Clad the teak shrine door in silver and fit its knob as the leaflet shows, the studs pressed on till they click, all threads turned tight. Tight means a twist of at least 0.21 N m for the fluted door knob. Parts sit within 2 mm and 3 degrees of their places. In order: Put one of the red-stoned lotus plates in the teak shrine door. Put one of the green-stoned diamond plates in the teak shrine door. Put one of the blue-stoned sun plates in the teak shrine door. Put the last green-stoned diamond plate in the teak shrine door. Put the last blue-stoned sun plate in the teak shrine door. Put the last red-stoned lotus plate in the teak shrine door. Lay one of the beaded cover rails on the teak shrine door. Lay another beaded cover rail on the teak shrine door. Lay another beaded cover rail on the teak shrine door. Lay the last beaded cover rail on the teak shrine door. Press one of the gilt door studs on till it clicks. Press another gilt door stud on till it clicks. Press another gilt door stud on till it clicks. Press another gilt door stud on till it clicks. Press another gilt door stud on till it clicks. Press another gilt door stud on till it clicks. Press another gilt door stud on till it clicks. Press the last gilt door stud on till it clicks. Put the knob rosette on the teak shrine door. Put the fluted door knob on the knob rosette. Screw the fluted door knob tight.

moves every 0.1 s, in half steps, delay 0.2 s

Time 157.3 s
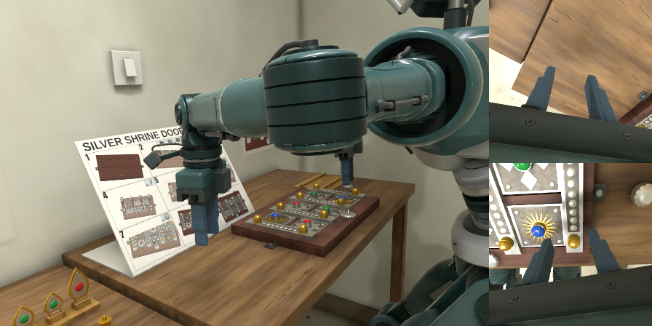C512 R572577503504600494543503590046e625508556 L478569394500600499531502595041e512508328

R526506590503470503500e581498492
R518514566503480503500
R509520537502490501500
R505514515
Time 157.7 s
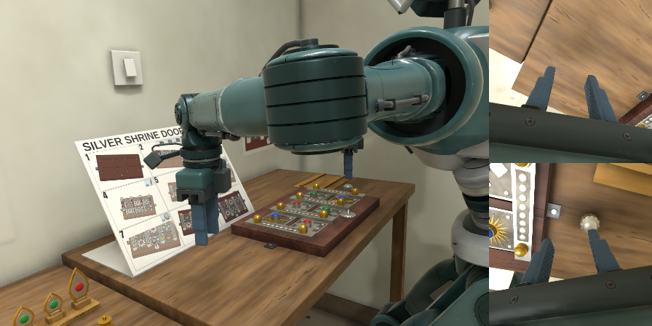C512 R577578523500600497518502598046e644507555 L478569394500600499531502595041e512508328

R501506504500498500500
hold
R500500500
R500500500
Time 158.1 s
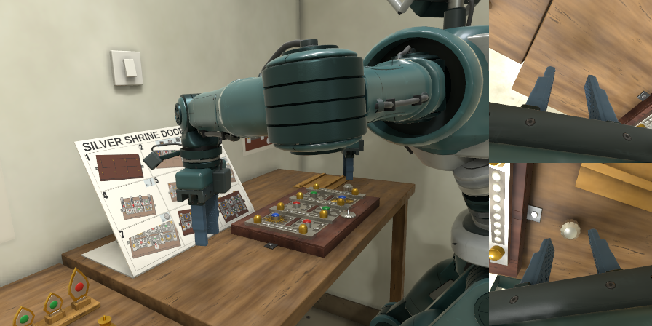C512 R579581528499600498513502599046e648508554 L478569394500600498531502595041e512508328

R500510500
R500522500502500499500
R500538500
R500548500
R500540500
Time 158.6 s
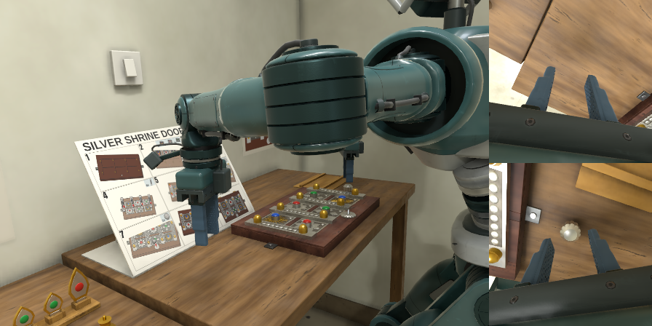C512 R579584528500600499513501599046e646510554 L478569394500600498531502595041e512508328

R498524501
R500510500
R500502500
hold
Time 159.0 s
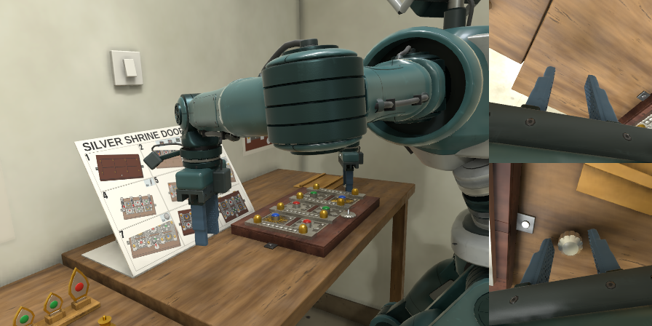C512 R579591528500600499513501599046e645512555 L478569394500600498531502595041e512508328

R500500500500500500460
R500500500500500500460
R500500500500500500460
hold
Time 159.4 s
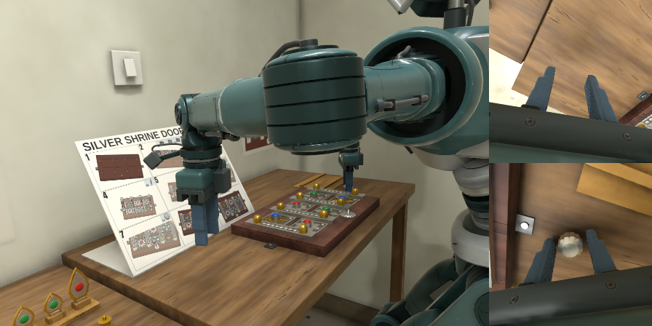C512 R579592528500600499513501599032e645512555 L478569394500600498531502595041e512508328

hold
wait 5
R500496500
R500482500
R499462496
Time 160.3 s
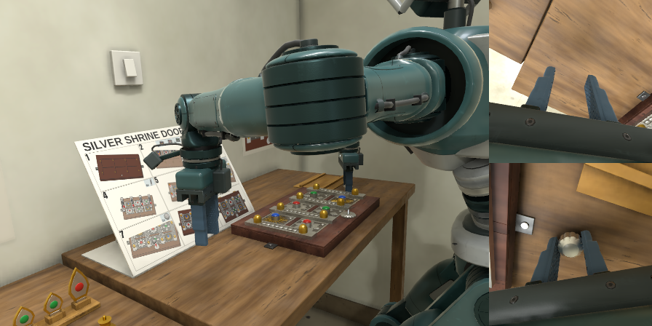C512 R579592528500600499513501599029e645512555 L478569394500600498531502595041e512508328

R495438485500490500500
R492424467500480500500
R485442444499472498500e462476505 Le500502500
R480470427499468498500e435482507
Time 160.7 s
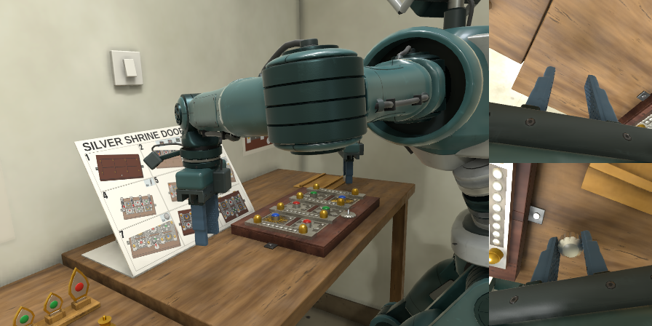C512 R578579525499600499506501600029e645508555 L478569394500600498531502595041e512508328

R478488421500466500500
R479496425500464500500
R480500429498464501500
R481500431498466501500
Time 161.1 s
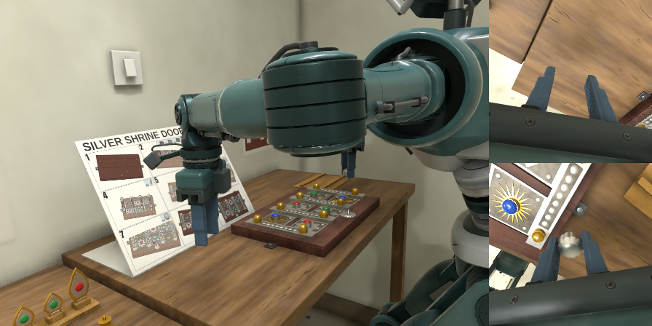C512 R573575508500600499479501598029e630506556 L478569394500600498531502595041e512508328

R481500431500466500500
R481500431500466500500
R481500431498464501500
R480500429498464501500e418498471
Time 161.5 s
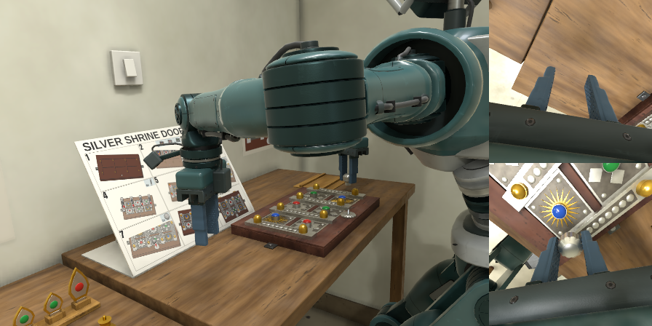C512 R569575494500600499457501590029e616506554 L478569394500600498531502595041e512508328

R479500425500466500500e411498462
R478500421500466500500e411500454
R478502413500466500500
R476504413500470500500
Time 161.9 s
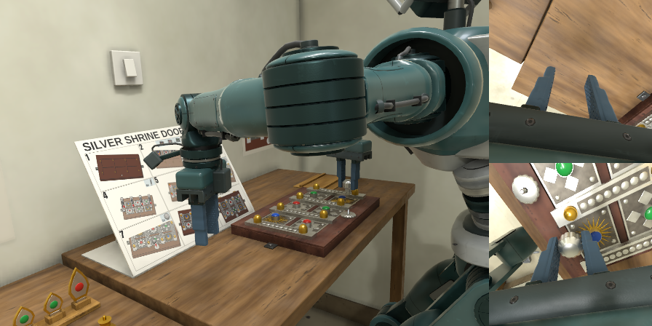C512 R564575476500600499432501573029e592507545 L478569394500600498531502595041e512508328

R482512434498480501500
R490516461498490501500
R497512484
R499504496
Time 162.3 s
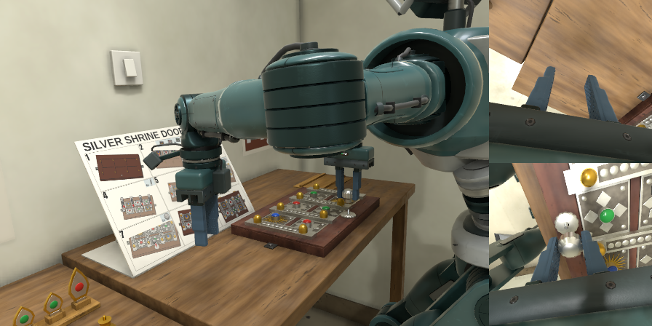C512 R560577461501600499421501561029e577509534 L478569394500600498531502595041e512508328

hold
hold
hold
R500504500
R499510498
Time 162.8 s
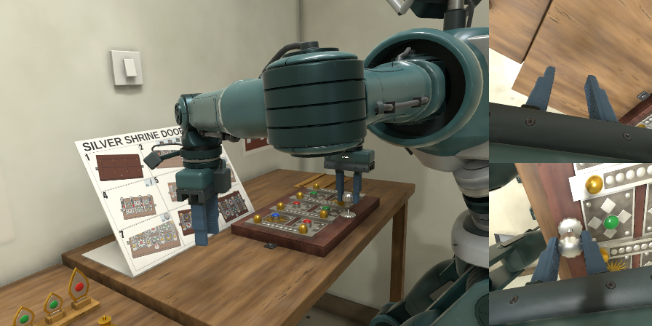C512 R560577461501600498421502561029e577510534 L478569394500600498531502595041e512508328

R499516498
R500520500
R500518500
R500512500
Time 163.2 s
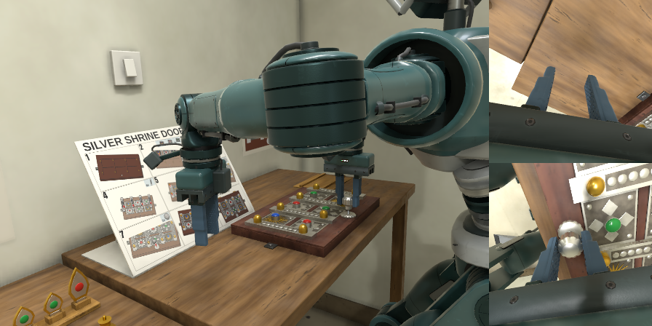C512 R560580460501600498421501561029e577511533 L478569394500600498531502595041e512508328

hold
hold
R500504500498546501500
R500504500499590502500
R500504500500606500500
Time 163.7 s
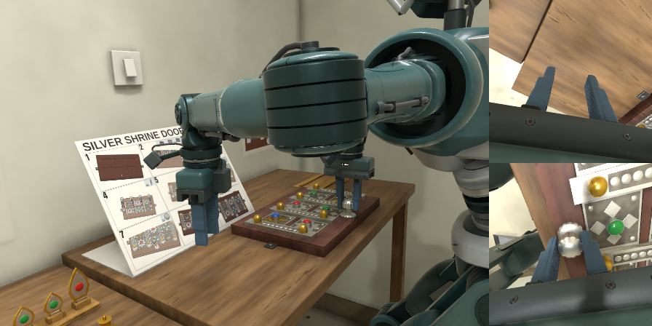C512 R560582460501600498424502565029e577513533 L478569394500600499531502595041e512508328

R500504500500608500500
R500504500500608500500
R500504500500608500500
R500504500498608501500
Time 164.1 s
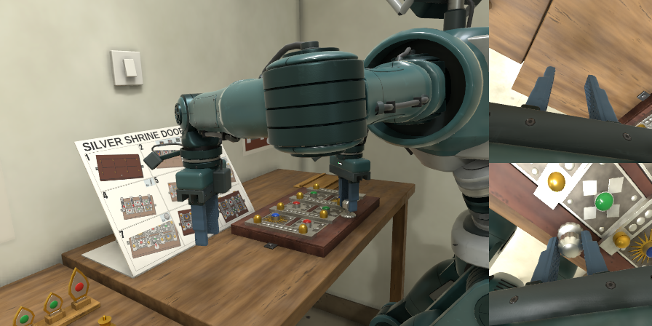C512 R560582460500600498483502599029e577516534 L478569394500600498531502595041e512508328

R499504498498608501500
R499504498500608500500
R499504498498608501500
R499504498498608501500
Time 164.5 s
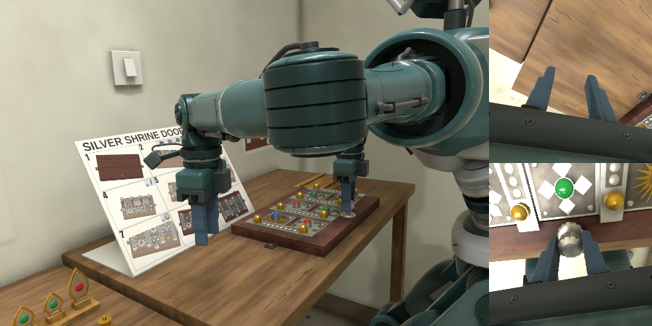C512 R560582461501600499568501573029e579523534 L478569394500600498531502595041e512508328

R499504498500608500500
R499502498498608501500
R499502498498608501500
R499502498500608500500
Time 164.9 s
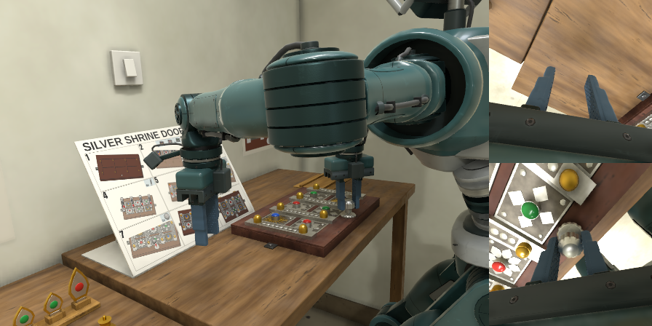C512 R560582461501600498599499511029e580527534 L478569394500600498531502595041e512508328

R499502498501608502500
R499502498501608502500
R499502498500608500500
R499502498501608502500e503508497
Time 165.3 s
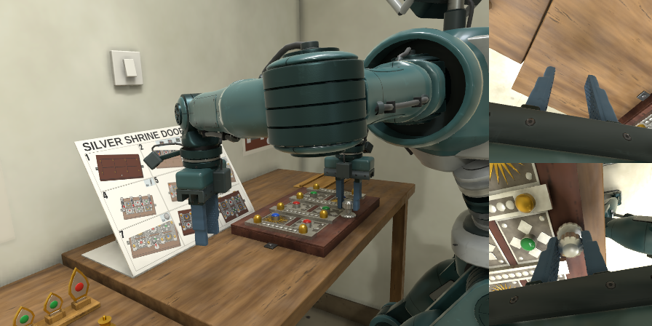C512 R560582461501600498569498428029e583535533 L478569394500600498531502595041e512508328

R499502498501608502500
R498502499500606500500e500500500
R498502499500608500500e496494501
R498502499500608500500e499502498
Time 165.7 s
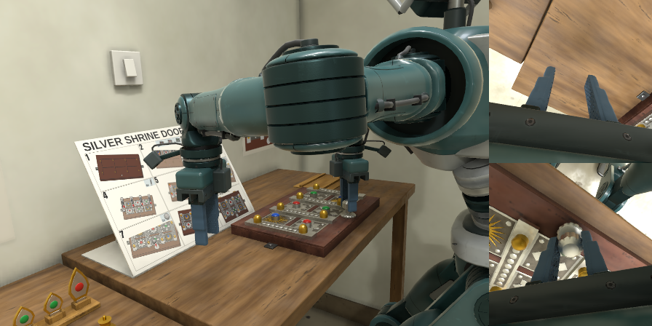C512 R560582461501600498495498400029e584537532 L478569394500600498531502595041e512508328

R498502499500608500500e498498501
R499502498500608500500
R499502498500600500500
R500502500500564500500
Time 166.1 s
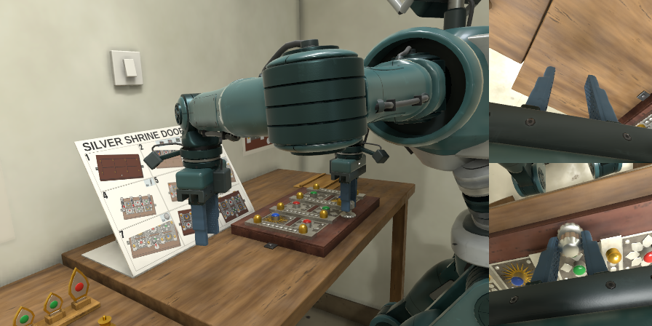C512 R560582460500600498424499435029e583537532 L478569394500600498531502595041e512508328

hold
R500502500500504500500
hold
R500502500500500500510
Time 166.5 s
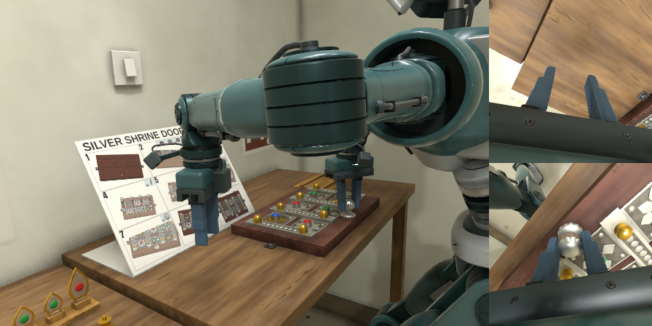C512 R560582460500600498405500468029e584539532 L478569394500600498531502595041e512508328

hold
hold
hold
R500500500500494500500
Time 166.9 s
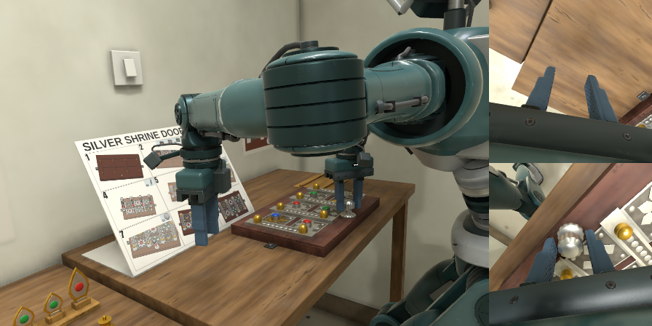C512 R560582460500600498405500468039e584540531 L478569394500600498531502595041e512508328

R500500500500458500500
R500500500500418500500
R500500500500400500500
R498500501500398500500
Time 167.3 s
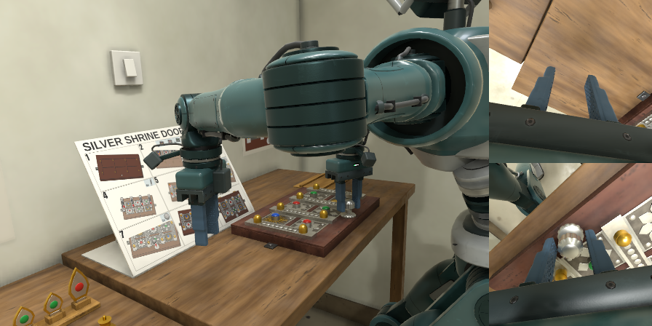C512 R560582460500600498415499448039e584539532 L478569394500600498531502595041e512508328

R500500500500398500500e490464507
R500500500500396500500
R500498500500396500500
R500500500500398500500
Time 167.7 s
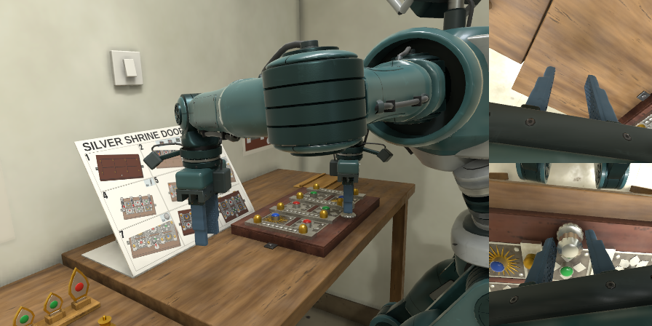C512 R560582460500600498477498403039e582532533 L478569394500600498531502595041e512508328

R500500500500398500500
R500500500500398500500
R500500500500398500500
R500500500500396500500
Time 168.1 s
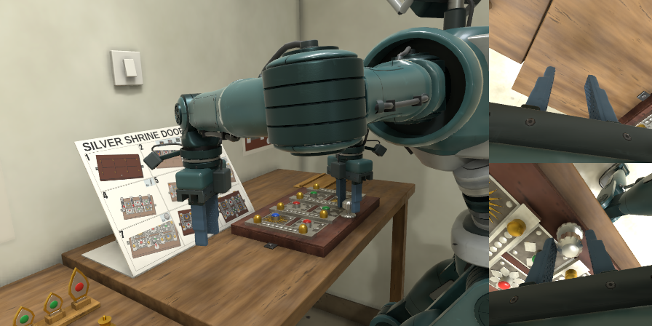C512 R560582460500600498553498415039e580525534 L478569394500600498531502595041e512508328

R500500500500398500500
R500500500500398500500
R500500500500398500500
R500500500500396500500
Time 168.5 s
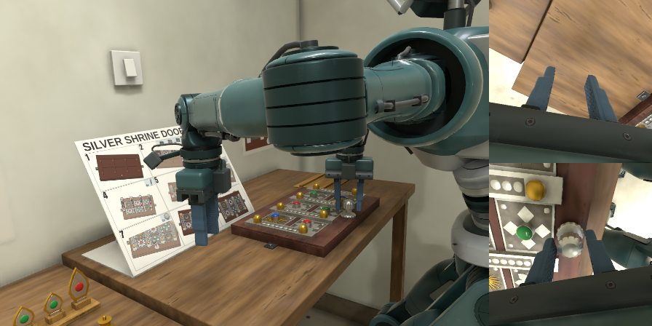C512 R560582460500600498597499477039e579520534 L478569394500600498531502595041e512508328

R500500500500398500500
R498498501500398500500
R500500500502396499500
R500500500502396499500
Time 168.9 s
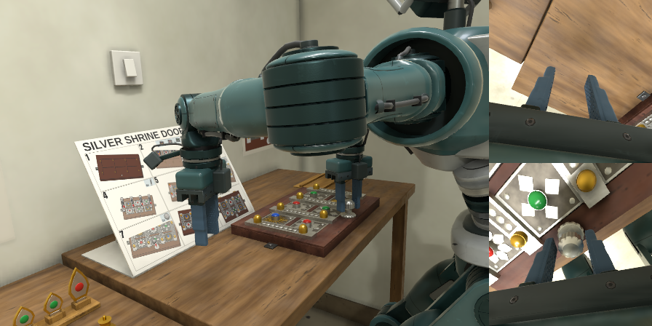C512 R560582460500600498579501561039e577515534 L478569394500600498531502595041e512508328

R500500500499398498500
R500500500500398500500
R500500500500398500500
R500500500500396500500
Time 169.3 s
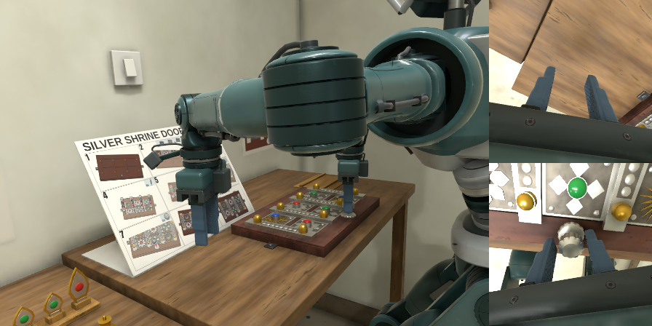C512 R560582460500600498512502599039e576511533 L478569394500600498531502595041e512508328

R498500501500398500500
R500500500500404500500
R500500500502442499500
R500500500502480499500
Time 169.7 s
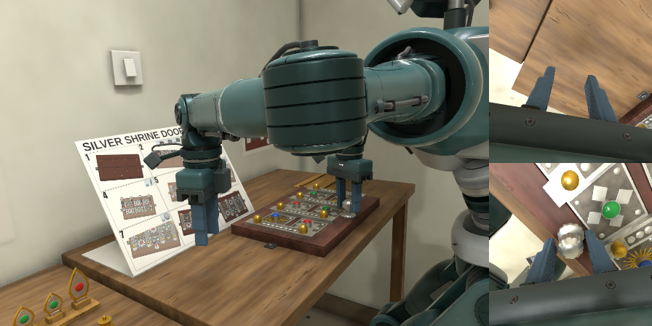C512 R560582460500600498440502580039e576507532 L478569394500600498531502595041e512508328

hold
R500500500500500500461
hold
hold
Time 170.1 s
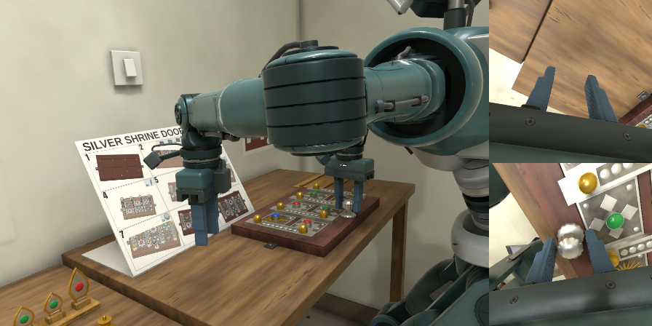C512 R560582460500600498433501574036e575506532 L478569394500600498531502595041e512508328

hold
R500500500500508500500
R500500500500544500500
R500500500498582501500
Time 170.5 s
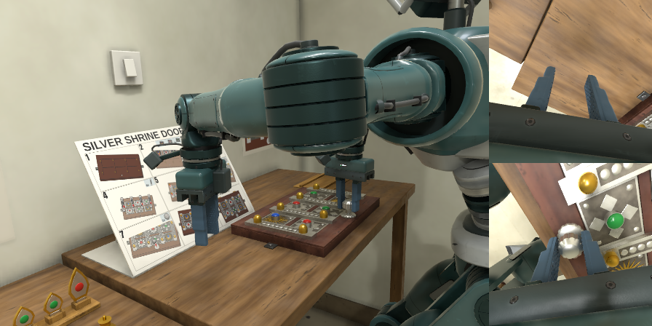C512 R560582460500600498435501576029e575507532 L478569394500600498531502595041e512508328

R500500500498600501500e503508503
R500500500500602500500
R500500500500602500500
R500500500498602501500
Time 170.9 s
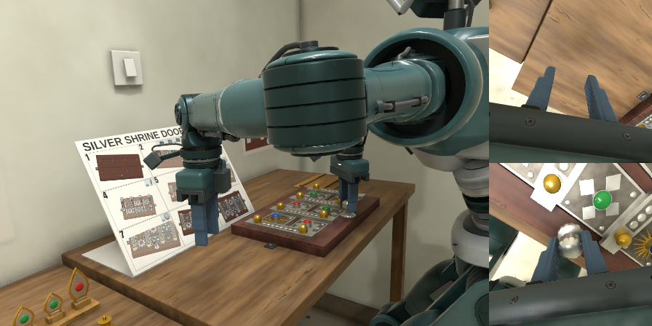C512 R560582460501600499499501600029e576509532 L478569394500600498531502595041e512508328

R502500499498604501500
R501500498500604500500
R501500498500604500500
R499500498498602501500
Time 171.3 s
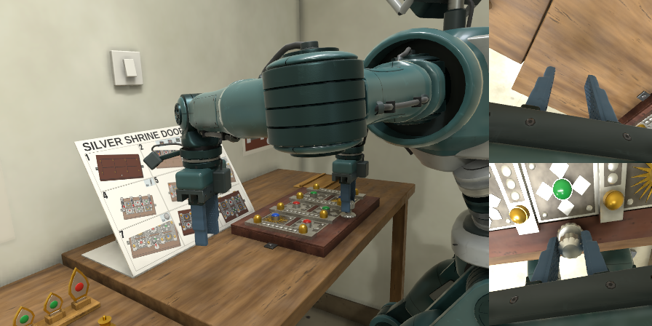C512 R560582461501600498570500571029e577513533 L478569394500600498531502595041e512508328

R499500498498602501500
R499500498501602502500
R499500496501604502500
R499498496498604501500
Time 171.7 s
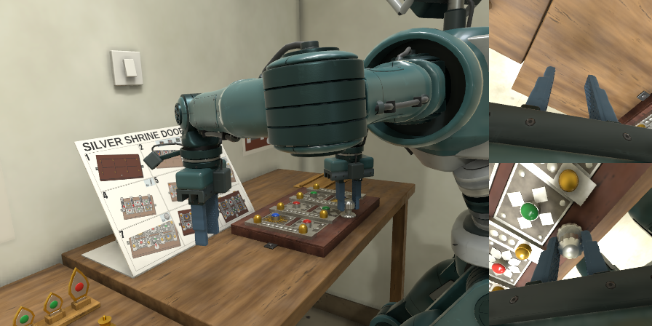C512 R560582461501600498599499511029e578517534 L478569394500600498531502595041e512508328

R499498496499602502500
R499498496499602502500
R497498497499602502500
R497498497501602502500
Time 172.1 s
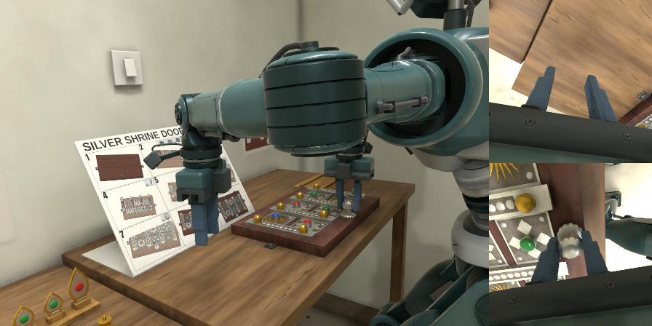C512 R560583461501600498577498437029e579522534 L478569394500600498531502595041e512508328

R497498497501604502500
R498498499501604502500
R498498499501602502500
R498498499501602502500
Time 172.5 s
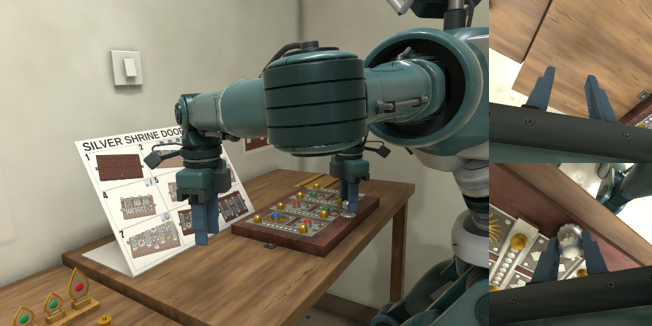C512 R560583461501600498500498400029e581529534 L478569394500600498531502595041e512508328

R498498499501602502500e505518496
R498498499501604502500
R498498499501604502500
R498498501500596500500
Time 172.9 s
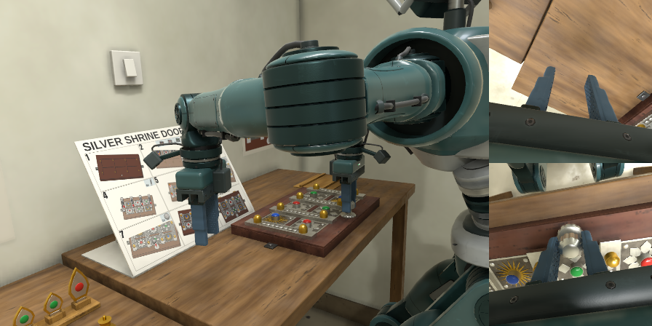C512 R560583460501600498436499423029e582533533 L478569394500600498531502595041e512508328

R498498501500558500500
R498498501500520500500
hold
hold
